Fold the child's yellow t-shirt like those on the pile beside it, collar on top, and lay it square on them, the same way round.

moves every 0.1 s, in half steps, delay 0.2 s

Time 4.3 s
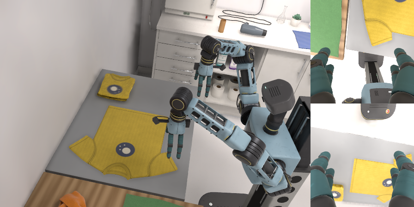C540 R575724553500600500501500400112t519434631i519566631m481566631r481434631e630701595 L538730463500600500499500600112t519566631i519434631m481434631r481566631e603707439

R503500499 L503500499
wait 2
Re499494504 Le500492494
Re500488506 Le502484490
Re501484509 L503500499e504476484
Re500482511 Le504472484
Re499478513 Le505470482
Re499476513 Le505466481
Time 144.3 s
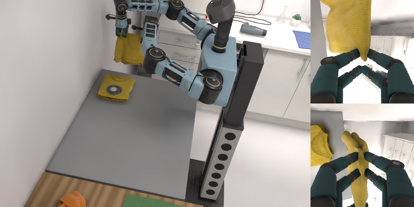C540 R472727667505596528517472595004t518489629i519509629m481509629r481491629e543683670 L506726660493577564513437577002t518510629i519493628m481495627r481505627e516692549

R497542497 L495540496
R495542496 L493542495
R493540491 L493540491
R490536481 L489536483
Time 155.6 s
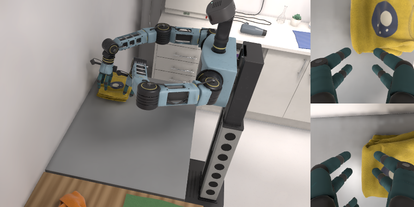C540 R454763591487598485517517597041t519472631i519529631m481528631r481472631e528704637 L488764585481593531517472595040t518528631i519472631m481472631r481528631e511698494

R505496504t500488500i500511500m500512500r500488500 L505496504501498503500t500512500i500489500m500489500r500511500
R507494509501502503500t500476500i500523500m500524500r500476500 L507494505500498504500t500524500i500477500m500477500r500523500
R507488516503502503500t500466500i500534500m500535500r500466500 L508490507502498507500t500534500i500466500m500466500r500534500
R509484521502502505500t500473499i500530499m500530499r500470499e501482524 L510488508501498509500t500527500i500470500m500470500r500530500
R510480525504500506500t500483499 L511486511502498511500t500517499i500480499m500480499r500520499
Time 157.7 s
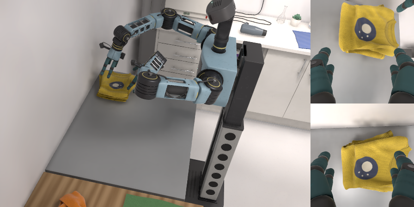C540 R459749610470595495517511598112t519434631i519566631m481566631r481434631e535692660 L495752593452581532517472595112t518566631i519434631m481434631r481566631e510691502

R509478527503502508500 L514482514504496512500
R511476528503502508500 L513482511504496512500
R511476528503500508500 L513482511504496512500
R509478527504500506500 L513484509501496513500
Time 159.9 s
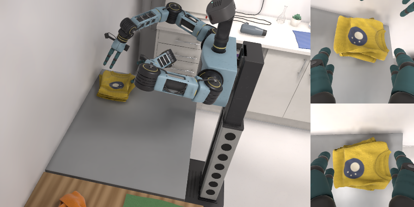C540 R461740620462593500517507598112t519434631i519566631m481566631r481434631e541688669 L499745598438571532517472595112t518566631i519434631m481434631r481566631e509688511

Rt500579495i500452508m500457508r500549508
Rt500575480i500456504m500460504r500543504
Rt500553476i500468500
Rt500526484i500485499r500513499
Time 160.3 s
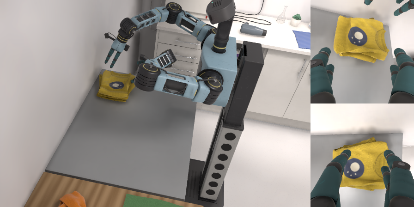C540 R461740620462593500517507598041t519484640i519542639m481541639r481460639e541688669 L499745598438571532517472595112t518566631i519434631m481434631r481566631e509688511

Rt499512492i500490499r500505499
Rt496504496i500480494m500495495r500504495
Rt489492501i500481484m500496484r500502485
Rt485484501i500484470m500495471r500500471
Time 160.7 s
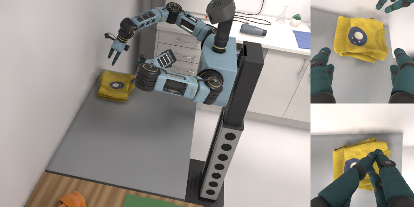C540 R461740620462593500517507598000t519520629i519531641m481515640r481487640e541688669 L499745598438571532517472595112t518566631i519434631m481434631r481566631e509688511

Rt488485501i500489471m500501472r500497470
Ri500492477r500496477
Rt496492501i500499489
Rt497498500i500502496m500503496
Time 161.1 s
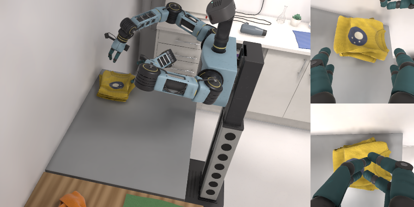C540 R461740620462593500517507598000t505506631i519515621m481509618r481491618e541688669 L499745598438571532517472595112t518566631i519434631m481434631r481566631e509688511

Ri500502497m500502497r500499498
R502502501t499501500i500500497m500500497 L503500499499500502500t500488500i500512500m500512500r500488500
R502504501t499500500i500499496 L505502504
R503510503501500498500t499499501 L508504512498500506500t500489500m500511500r500489500
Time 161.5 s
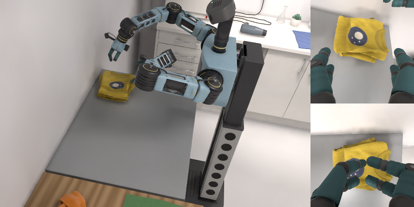C540 R461740620462593500517507598000t502501631i519515610m481513608r481488606e541688669 L499745598438571532517472595112t518566631i519434631m481434631r481566631e509688511

R503514503i500498498m500500499 L512508518497498507500t500490499i500510499m500510499r500490499
R502520505501500496500i500499499 L516510525496498509500t500489499i500510499m500511499r500490499
R500522504501500496500 L517512528496498509500t500489500i500511500m500511500r500489500
R500524504502500494500 L518514531496498511500t500488500i500511500m500512500r500488500
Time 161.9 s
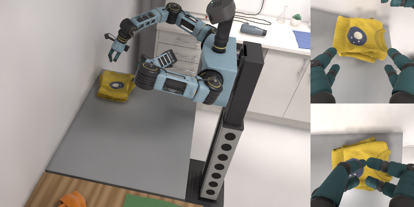C540 R461742621463593500517507598000t501500632i519514606m481512606r481488606e541689669 L500746600436570531517474595089t518552631i519447632m481447631r481553632e509688514

R500524504 L516516530496498511500t500488500i500512500m500513500r500488500
R500524504502500494500 L516518530496498511500t500488500i500512500m500512500r500488500
R500526506 L517520528496498511500t500488500i500512500m500512500r500488500
R500526504502500494500 L515520527496500511500t500495500i500511500m500506500r500489500
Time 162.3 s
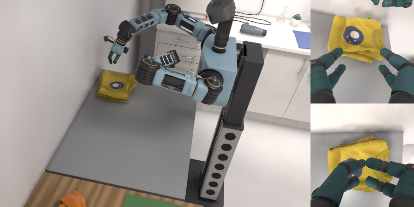C540 R461746622465594501517505598000t501500632i519513606m481513605r481488606e540690669 L502749605431567528517477596062t518538631i519459631m481460631r481540631e509689523

R500526504 L513520527496500511500t500495500i500505500m500505500r500495500
R501524503503500497500 L512522524496498511500t500499500m500501500r500499500
R501524503503500497500 L512522524496498511500t500494498i500507498m500508498r500493498
R501524503502500494500 L510524523496498511500t500499500i500503500m500503500r500498500
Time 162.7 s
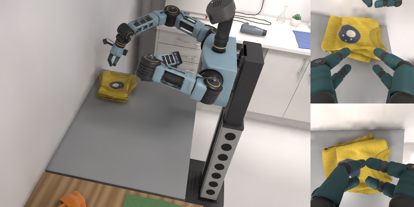C540 R461750623468595502518504598000t501500632i519513606m481513605r481488606e539692668 L504752609427564526518481597041t518528631i519471631m481470631r481528631e510691532

R501524503502500494500 L511524521496498511500t500495499i500508498m500508498r500492498
R501524503 L509524521496498511500t500502501i500499501m500500501r500501501
R502524501501500496500 L507524520496498511500
R502524501501500496500 L507524520496500511500i500497501r500503501
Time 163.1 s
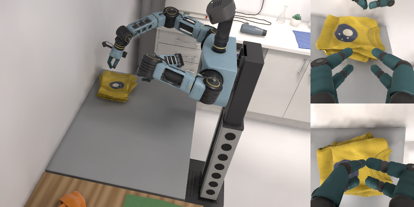C540 R460755623471596503518502598000t501500632i519513606m481513605r481488606e538694667 L506756614423559523517485597033t518525631i519475631m481475630r481525631e512694540

R502524501502500494500 L505524519496500511500
R502524501 L504526519496500511500m500499500
R502524501 L502526516496500509500
R502524501 L502528516496500509500
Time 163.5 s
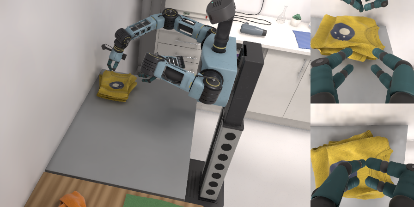C540 R460759624473596504518501598000t501500632i519513606m481513605r481488606e537696666 L506760617419555521517489598036t518526631i519474631m481475631r481526631e515697547

R503522499 L502528516495500509500
R503522499 L501530515495500509500
R503522499 L501532513495500509500
R502524501 L499534513495500509500
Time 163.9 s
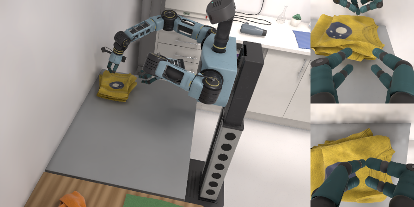C540 R460763624474597504518500598000t501500632i519513606m481513605r481488606e537698665 L506765620416551519517492598036t518526631i519474631m481474631r481526631e518700553

R503524499 L498534512495500509500
R503522499 L498534512495500507500e513534516
R503520499 L498532510495500507500e511542511
R501516498 L498528506495500507500e507540505
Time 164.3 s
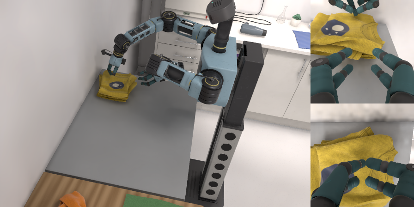C540 R461767625474596504518500598000t501500632i519513606m481513605r481488606e537700665 L506770623414547517517497598036t518526631i519474631m481474631r481526631e521704558

R501512496 L499522504e506536502
R503508497 L499516502e503526499
R503504497
hold
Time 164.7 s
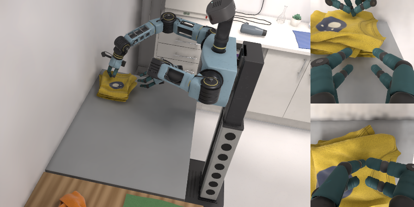C540 R460771625474596504518500598000t501500632i519513606m481513605r481488606e536701665 L505775625412544515517500599036t518526631i519474631m481474631r481526631e523710559

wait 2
R501500498
R501502498
R501506498
R503508499
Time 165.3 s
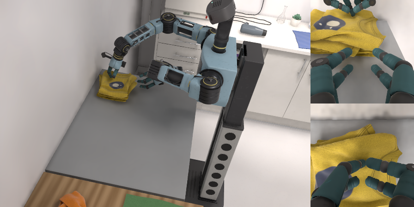C540 R461771625474596504518500598000t501500632i519513606m481513605r481488606e536701665 L505777625412544516517500598036t518526631i519474631m481474631r481526631e523712559

R503510497
R503508497
R501508496
R501508498
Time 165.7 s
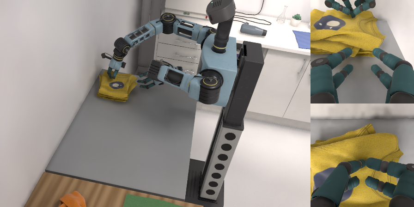C540 R461773625474596504518500598000t501500632i519513606m481513605r481488606e536702665 L505777625412544516517500598036t518526631i519474631m481474631r481526631e523712559

R503510499
R503510499
R503510499
R503498499
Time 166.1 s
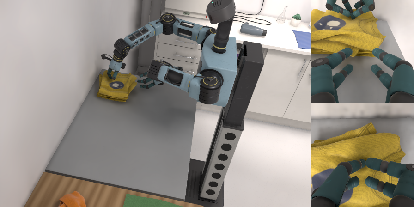C540 R460774625474596504518500598000t501500632i519513606m481513605r481488606e536703665 L505777625412544516517500598036t518526631i519474631m481474631r481526631e523712559

hold
hold
hold
hold
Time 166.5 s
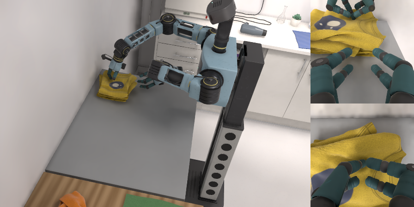C540 R460774625474596504518500598000t501501632i519513606m481513605r481488606e536703665 L505777625412544516517500598036t518526631i519474631m481474631r481526631e523712559

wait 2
L498498499
L496498500
L493498502
L491500501
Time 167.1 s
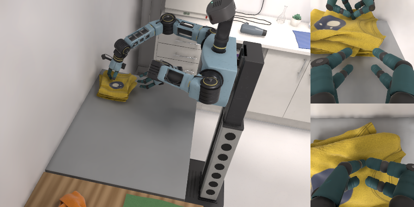C540 R461774625474596504518500598000t501500632i519513606m481513605r481488606e536703665 L505777625412544516517500598036t518526631i519474631m481474631r481526631e523712559

L489500502
L487500501
L487498501
L487498501
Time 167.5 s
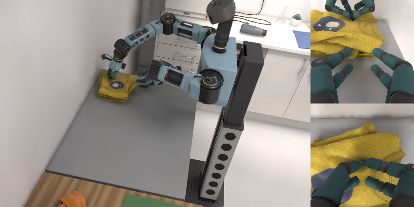C540 R461774625474596504518500598000t501500632i519513606m481513605r481488606e536703665 L503777625412544515517500598036t518526631i519474631m481474631r481526631e523712559

L487498501
L487498501
L487498501
L487498501
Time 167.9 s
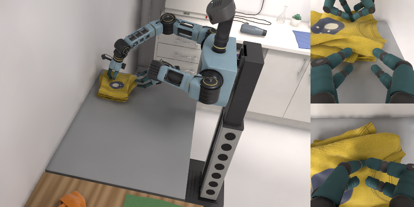C540 R461774625474596504518500598000t501500632i519513606m481513605r481488606e536703665 L501777626412544515517500598036t518526631i519474631m481474631r481526631e522712559

L487496501
L487494501
L487494501
L487494499
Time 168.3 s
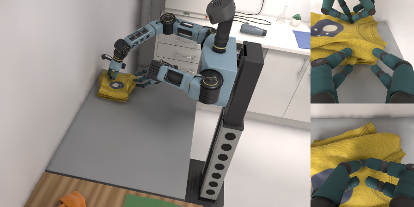C540 R461774625474596504518500598000t501500632i519513606m481513605r481488606e536703665 L498776627412544515517500598036t518526631i519474631m481474631r481526631e522711558

L487492499
L487492499
L487492499
L487492501
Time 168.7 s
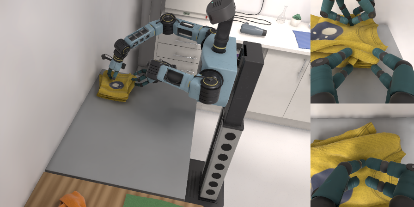C540 R461774625474596504518500598000t501500632i519513606m481513605r481488606e536703665 L496776627412544516517500598036t518526631i519474631m481474631r481526631e521711558

L487492501
L487492499
L489494500
hold
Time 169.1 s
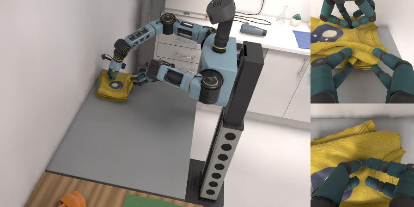C540 R461774625474596504518500598000t501500632i519513606m481513605r481488606e536703665 L494774627412544515517500599036t518526631i519474631m481474631r481526631e521710557

L496496499
hold
hold
hold
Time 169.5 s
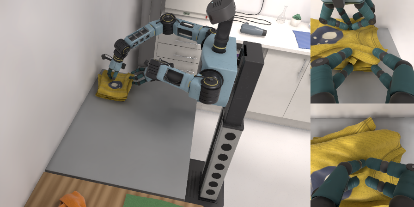C540 R461774625474596504518500598000t501500632i519513606m481513605r481488606e536703665 L492774628412544515517500598036t518526631i519474631m481474631r481526631e521710557

Lm500499501
hold
Lm500498501
R503502499
Lm500498500
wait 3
R505502498
R507502498
hold
R508500497
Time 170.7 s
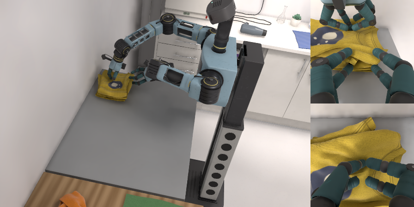C540 R461775625474596504518500598000t501500632i519513606m481513605r481488606e536703665 L492774628412544515517500598036t518526631i519474631m481474631r481526631e521709557

R508502497501500498500
R510502497
hold
R509500499
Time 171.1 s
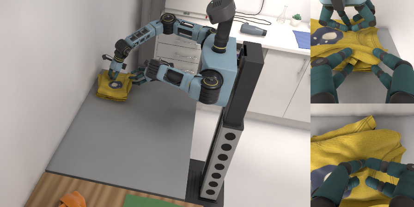C540 R462775625474596504518500598000t501501632i519513606m481513605r481488606e537703665 L492774628412544515517500598036t518526631i519474631m481474631r481526631e521709557

R510500497
R510502497
R510502497t499499501
hold
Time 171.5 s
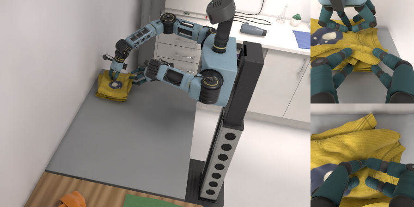C540 R463775625474597504518500598000t502501632i519513606m481513605r481488606e537703666 L492774628412544515517500598036t518526631i519474631m481474631r481526631e521709557

R507500498
R508502497
R510502497
Rt499498500
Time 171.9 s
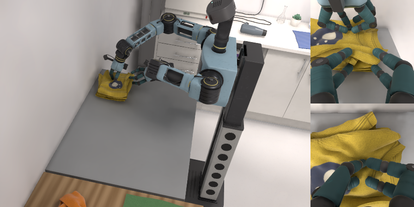C540 R463775624474597504518500598000t501501633i519513606m481513605r481488606e537703666 L492774628412544515517500598036t518526631i519474631m481474631r481526631e521709557

hold
R505500498t499498499
hold
hold
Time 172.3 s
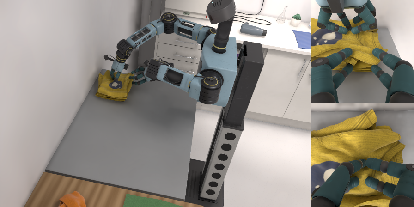C540 R464775624474597504518500598000t501501633i519513606m481513605r481488606e537702667 L492774628412544515517500598036t518526631i519474631m481474631r481526631e521709557

Rt499498500
R501500498
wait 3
R501498498 L507500498
R501496498 L514500497
R501490498 L525500497
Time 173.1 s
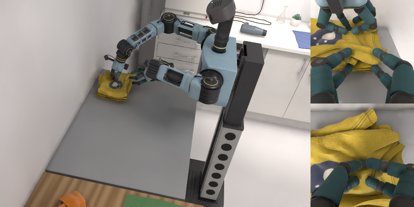C540 R465775624475597504518500598000t501500632i519513606m481513605r481488606e537702667 L492773628412544515517500598036t518526631i519474631m481474631r481526631e521709557

R503486499 L534498496m500501500
R503480499 L538498495502500501500m500501500
R503476499t498499500 L541498494
R501474496t499501500 L538498491
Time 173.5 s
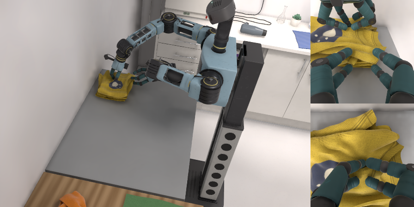C540 R464773624475597505518500598000t501499632i519513606m481513605r481488606e538702667 L496774627412544516518500598036t518526631i519474631m481473631r481526631e521710558

R501472496t500501500 L532496489t500503500i500497500m500498500r500503500
R501470496 L524494488501500498500
R501468496501500503500 L518492486501500496500t500505500i500494500m500495500r500506500
R501466496502500505500 L513486483503500493500t500506500i500493500m500493500r500507500
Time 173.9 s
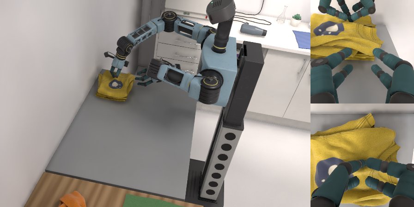C540 R465769624475597505518500598000t501500633i519513606m481513605r481488606e538700667 L502773626412544516518500598038t518527631i519473631m481473631r481527631e522710559

R500464494502500507500 L510480478506500490500
R499460491502500507500 L507470475508500486500t500509500i500491500m500490500r500509500
R497458490502500507500 L507462471508500486500t500505500i500495500m500494500r500505500
R495458490502500507500 L506458468506500485500t500511500i500489500m500489500r500511500
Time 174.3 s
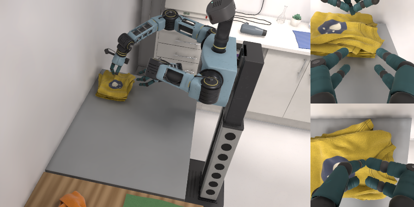C540 R464764624472596505518500598000t501500632i519513606m481513605r481488606e538698668 L504771624414547517518497598050t518533631i519467631m481467631r481533631e520708556

R496458488502500507500 L504456467506500485500t500505500i500494500m500495500r500505500
R498458489 L502456467506500485500t500511500i500488500m500489500r500512500
R497460490499500504500 L500456466508500486500t500505500i500494500m500494500r500506500
R497460492497500501500 L498458465507502488500t500509500i500490500m500490500r500510500
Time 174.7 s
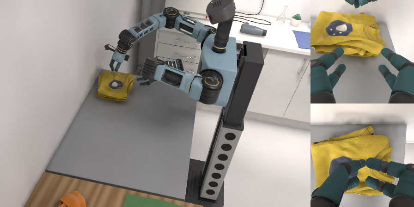C540 R463757622468595506518500598000t501500632i519513606m481513605r481488606e539695668 L505765619418554520518491598069t518543631i519458631m481458631r481542631e515704549

R496460494494500498500 L495460464507502488500i500494500
R497462492495498496500 L494460461507502488500t500508500i500492500m500491500r500508500
R498464493494498493500 L490458460508502486500t500506500i500494500r500507500
R496464494494500493500 L488456459509502487500t500506500i500493500m500493500r500507500
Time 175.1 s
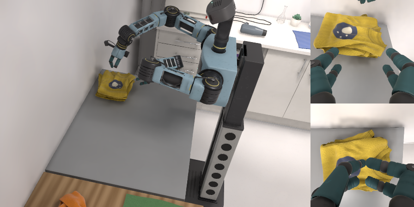C540 R462750621468595504518502598000t501500632i519513606m481513605r481488606e539693668 L504758614423560523518486597087t518552631i519449632m481449632r481551632e511699540

R496464494493500495500 L484456457509500488500t500506500i500493500m500493500r500507500
R495466496495500496500 L484460457506500490500t500505500i500494500r500506500
R497470497495500496500 L483462459506500490500t500504500i500495500m500495500r500505500
R499474497 L487468467505502491500
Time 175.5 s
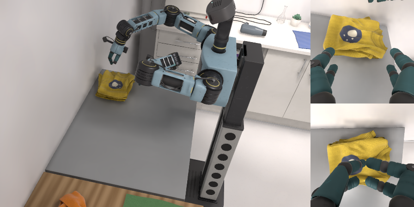C540 R462745620471596500517505598000t501500632i519513606m481513605r481488606e539691667 L502751607428564527518479596103t518560631i519441632m481441632r481559632e509695528

R499480497497500497500 L489476474505500493500
L493484484
L497492492501500498500
hold
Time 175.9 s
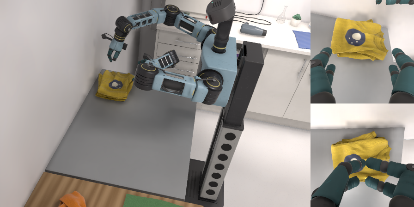C540 R461741620473596498517507598000t501500632i519513606m481513605r481488606e538690666 L500746602432567529517476595110t518563631i519437631m481437631r481563631e508693518

hold
hold
Rt501495502i500503504m500503504r500497504
Rt504471506i500520517m500520517r500480517
Rt510440501i500552521m500552521r500448521
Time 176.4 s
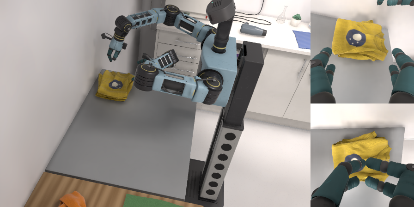C540 R461741620473596498517507598000t501500633i519513606m481513605r481488606e538690666 L500746601432567530517476595110t518563631i519437631m481437631r481563631e508693517

Rt514419484i500568510m500569510r500431510
Rt513432476i500565493m500566493r500434493
hold
hold
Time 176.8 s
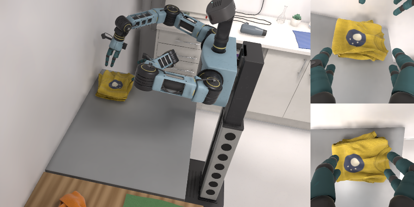C540 R461741620473596498517507598112t512433631i519563627m481563627r481437628e538690666 L500746601432567530517476595110t518563631i519437631m481437631r481563631e508693517

Rt502494495i500508494m500508494r500493494
L503498499
R504500500500502500500 L503498497t500503500i500497500m500497500r500503500
R507500498499508497500i500501499 L503498493498500499500
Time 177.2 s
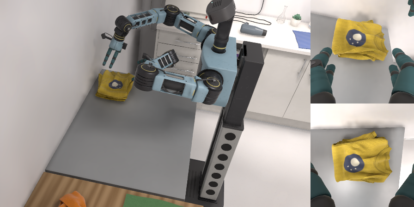C540 R461741620473596498517507598112t518406614i519593614m481594613r481406614e538690666 L500746601432567530517476595110t518563631i519437631m481437631r481563631e508693517

R511502498497516497500 L505498487499500497500
R514504497498522495500 L505496481498500495500
R518508498497530492500 L507494475496500494500
R520508499497534490500 L507494471496502494500
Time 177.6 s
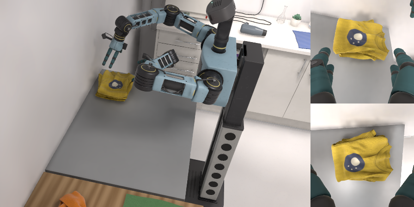C540 R462741620474597498523508597112t519405613i519594613m481595613r481406613e538690666 L500746600433568529517476596112t518566631i519434631m481434631r481566631e508692516

R520510499495538490500 L508494469495502492500
R522510500495538490500 L508494467495502492500
R520512499495540490500 L510494468495500492500
R520512499496540488500 L510496468495500492500
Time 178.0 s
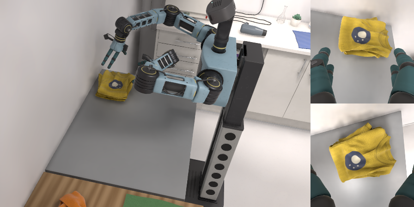C540 R465743620479598501541508591112t519405613i519594613m481595613r481406613e538690665 L501745595436571528517478596112t518566631i519434631m481434631r481566631e508692511

R518512498496540488500 L508494469495500492500
R516512498494540489500 L508494469495502492500
R515512499494540489500 L508494469494502493500
R515512499495538490500e494498489 L508494469494502493500
